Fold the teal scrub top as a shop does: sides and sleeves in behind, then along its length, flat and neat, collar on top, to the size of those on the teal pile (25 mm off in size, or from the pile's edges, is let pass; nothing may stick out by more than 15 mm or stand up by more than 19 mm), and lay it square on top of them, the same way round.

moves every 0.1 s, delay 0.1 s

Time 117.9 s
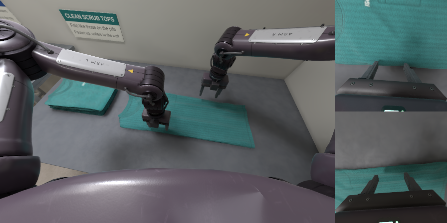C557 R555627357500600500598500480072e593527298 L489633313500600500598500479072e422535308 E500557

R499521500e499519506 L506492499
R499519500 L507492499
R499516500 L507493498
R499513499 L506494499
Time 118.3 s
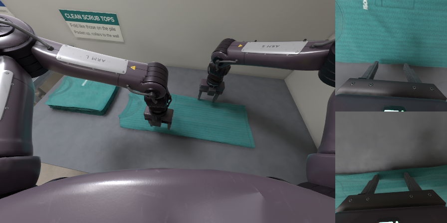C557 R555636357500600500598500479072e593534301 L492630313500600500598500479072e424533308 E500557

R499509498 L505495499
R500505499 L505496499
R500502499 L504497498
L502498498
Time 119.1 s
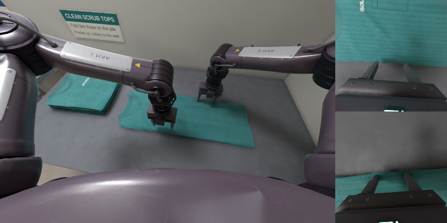C557 R555640357500600500598500479072e592537302 L495628313500600500598500479072e427532309 E500557

R500498499 L501499499
R500496499 L503499498
R499491499 L507500498e508496501
R498487499 L510500498e512492501
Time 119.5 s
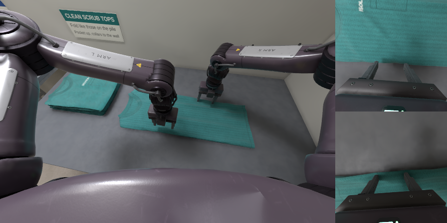C557 R555639357500600500598500479072e592536301 L496628313500600500598500479072e427532309 E500557

R496485499 L512499498e516489500
R493485499 L514500497
R486488500 L515501497
R479492501 L516501498
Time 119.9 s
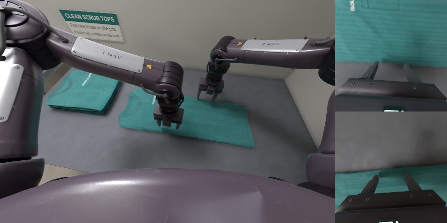C557 R553633357500600500598500479072e592533301 L502628312500600500598500479072e434528309 E500557

R476496501 L516501498
R474498501 L517502498
R474499501 L517503497
R475500501 L516503498
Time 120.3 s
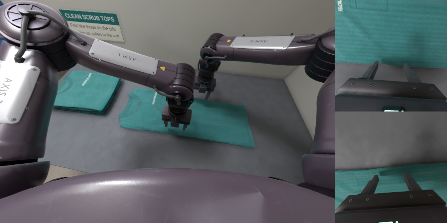C557 R542632358500600500598500479072e586533304 L510629312500600500598500479072e441530310 E500557

R475501501 L516503499
R477503501 L515505499
R482507500 L513509499500500499500
R487510500e486505505 L511512499
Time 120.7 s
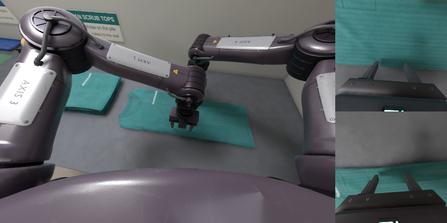C557 R532633359500600500598500479072e578535307 L517631311500600500598500479072e449532311 E500557

R493512500 L507512500
R497512499 L502512499
R499509499 L499511499
R499505499 L499509499
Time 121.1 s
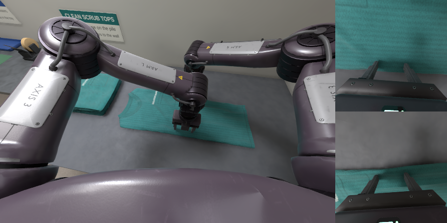C557 R530639359500600499598500479072e575537309 L520637311500600500598500479072e452535311 E500557

L499506499
L499504499
R500500499
hold
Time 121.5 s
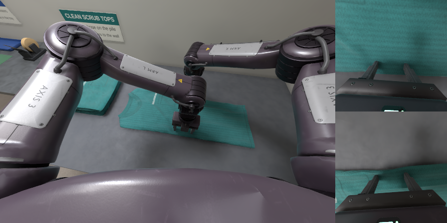C557 R530640359500600500598500479072e575538309 L520640311500600500598500479072e453537311 E500557

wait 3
R500501499 L499501499
R500502499 L499502499
L500502499
hold
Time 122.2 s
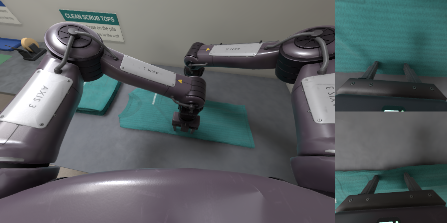C557 R530640360500600500598500479072e575538309 L520640311500600500598500479072e453538311 E500557

R500502499 L499502500
hold
R500502499 L499502499
hold
R500502500 L499503498
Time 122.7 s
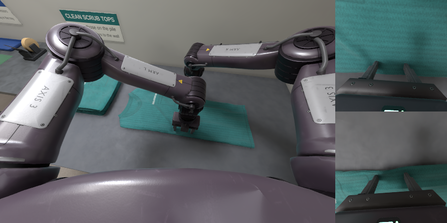C557 R530640360500600500598500479072e575539309 L520640312500600500598500479072e453538312 E500557

hold
R500502501 L499503497
hold
hold
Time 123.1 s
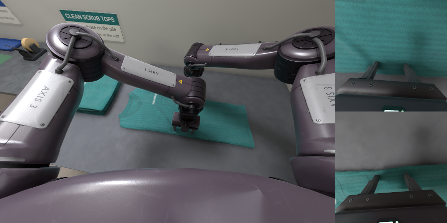C557 R530640360500600500598500479072e574539310 L520640312500600500598500480072e453538312 E500557

hold
hold
R500502500501500500490 L499503497500500500490
R500502500501500500490 L499503497500500500490
R500502499500500500490 L499503498499500500490
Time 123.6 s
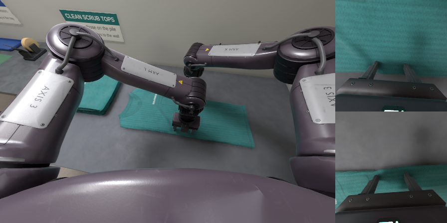C557 R530640361500600500598500479072e574539310 L520640311500600500598500480072e453538312 E500557

hold
R500502499500500500490 L499503498500500500490
R500502499500500500490 L499503498500500500490
R500502499500500500490 L499503499500500500494
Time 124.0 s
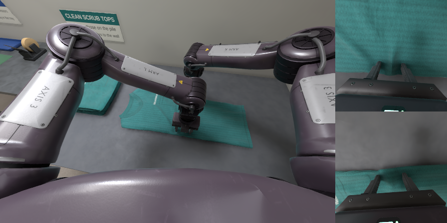C557 R530640361500600500598500479062e574539310 L520640311500600500598500480053e454538312 E500557

hold
R500502499500500500497
hold
hold
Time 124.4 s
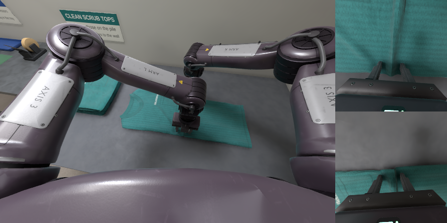C557 R530640361500600500598500479050e574539310 L520640311500600500598500480051e454538312 E500557

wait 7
R500503499500500500490 L499504499500500500490
R500502499500500500490 L499503499500500500490
R500502499500500500490 L499503499500500500490
L499503499500500500490
R500502499500500500490 L499503499500500500490
R500503499500500500490 L499503499500500500490
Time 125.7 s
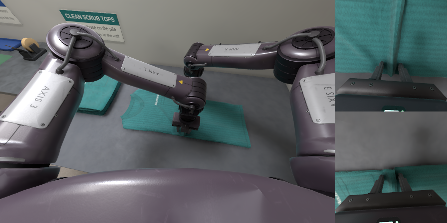C557 R530640361500600501598500480040e574539310 L520640311500600500598500479041e454538312 E500557

R500502499499500500490 L499503499500500500490
L499503499500500500490
R500503499500500500496
hold
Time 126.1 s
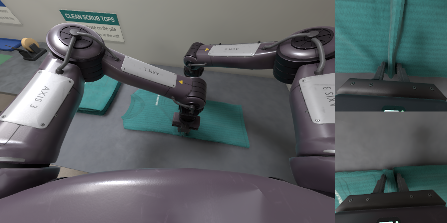C557 R530640361500600500598500480031e574539310 L520640311500600500598500479032e454538312 E500557

hold
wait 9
R500503499500500500490 L499503499500500500490
R500502499500500500490 L499503499500500500490
R500503499500500500490 L499503499500500500490
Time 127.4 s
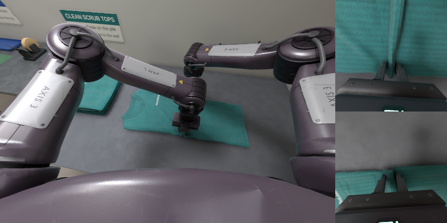C557 R530640361500600500598500480028e574539310 L520640311500600500598500479028e454538312 E500557

R500503499
L499503499500500500490
R500503499500500500490 L499503499500500500490
R500503499500500500490 L499503499500500500491
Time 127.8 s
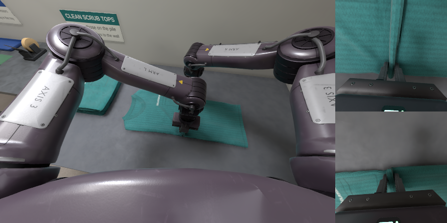C557 R530640361500600500598500480019e574539310 L520640311500600500598500479017e454538312 E500557

R500503499500500500494 L499503499500500500494
R500503499500500500494 L498503499500500500495
R500502499500500500494 L498503499500500500495
hold
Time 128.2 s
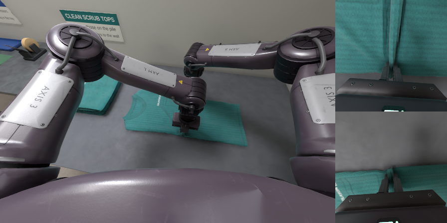C557 R530640361500600500598500480012e574539310 L520640311500600500598500480009e453538312 E500557

R500503499 L498503499500500500495
hold
hold
hold
L498504499
hold
L498503499
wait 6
R499501499 L498502499
R499500499 L497501499
R497497499 L496498499
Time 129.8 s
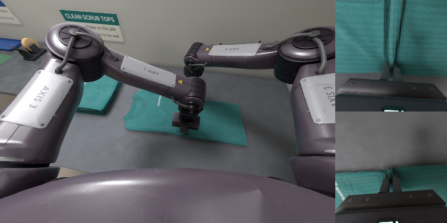C557 R530640361500600500598500480008e574539309 L520640311501600500598499480008e453538312 E500557

R496494500 L495495499
R494491500 L494491499
R493488500500500500500 L492488499
R491487500 L491488500499500501500
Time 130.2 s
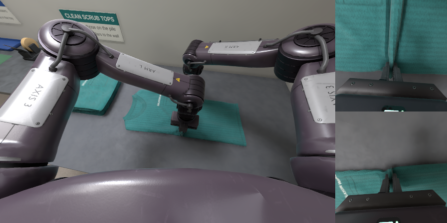C557 R528637360500600500598500480008e574538309 L518637311500600500598500480008e451537311 E500557

R490486501 L490487500
R488486502500500501500 L488486501500500501500
R486486502500500502500 L486486501501500502500
R484485501 L484486502
